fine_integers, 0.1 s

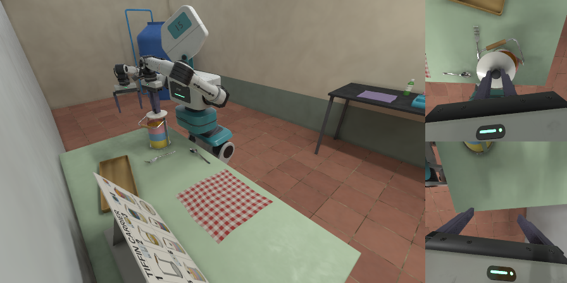R 339 -327 179, 0 1 -100, 96 -27 0, 128. L 303 -18 246, 0 1 -100, 14 -99 -1, 26. Base. Camera 791 1009 666, -57 -64 -51, -74 67 -2
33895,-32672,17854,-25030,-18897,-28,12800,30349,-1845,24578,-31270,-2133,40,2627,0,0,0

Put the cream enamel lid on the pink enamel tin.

33924,-33024,17854,-25089,-18908,12,12800,30341,-4395,24579,-31368,-2171,22,25,-3,8,2
